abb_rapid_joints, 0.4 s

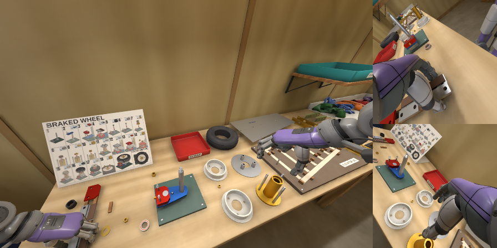R joints 69 82 -37 122 95 -64 -8, 421 -269 1069, 1 -1 -100, 72 70 0, 74, tips 15 2 124, 24 91 125, 6 91 125, -10 40 66. L joints 132 99 -147 110 117 -42 -83, 285 353 839, 0 0 -100, -33 94 0, 61, tips 15 -9 124, 24 -85 125, 6 -85 125, -10 -40 66. Torso joints 465. Base. Head 1 33. Camera 159 2 1373, 84 2 -54, 2 -100 0
T_ROB_R: MoveAbsJ [68.7,82.3,-37.3,122.0,95.0,-64.1,-7.9], vmax, fine, tool0;
T_ROB_R: g_MoveTo 74.4;
T_ROB_R: Set_thumb [14.7,2.0,124.4];
T_ROB_R: Set_index [23.7,91.4,125.2];
T_ROB_R: Set_middle [6.4,91.5,125.3];
T_ROB_R: Set_ring [-10.2,40.4,66.1];
T_ROB_L: MoveAbsJ [132.1,98.9,-146.9,110.1,117.5,-42.1,-82.9], vmax, fine, tool0;
T_ROB_L: g_MoveTo 61.4;
T_ROB_L: Set_thumb [15.1,-8.7,124.5];
T_ROB_L: Set_index [23.8,-85.3,125.4];
T_ROB_L: Set_middle [6.5,-84.9,125.4];
T_ROB_L: Set_ring [-9.6,-40.3,65.7];
Set_torso [465.0];
Set_base [0.0,0.0,0.0];
Set_head [1.1,32.8];

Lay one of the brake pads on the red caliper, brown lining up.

T_ROB_R: g_MoveTo 74.6;
T_ROB_R: Set_thumb [14.8,2.4,124.3];
T_ROB_R: Set_ring [-10.2,40.4,66.2];
T_ROB_L: MoveAbsJ [132.1,99.1,-146.7,110.3,117.3,-42.2,-82.8], vmax, fine, tool0;
T_ROB_L: g_MoveTo 51.1;
T_ROB_L: Set_thumb [15.1,-13.7,124.5];
T_ROB_L: Set_index [23.8,-80.3,125.4];
T_ROB_L: Set_middle [6.5,-79.9,125.4];
T_ROB_L: Set_ring [-9.6,-40.3,65.8];
Set_base [0.1,0.0,0.0];
Set_head [1.3,32.7];
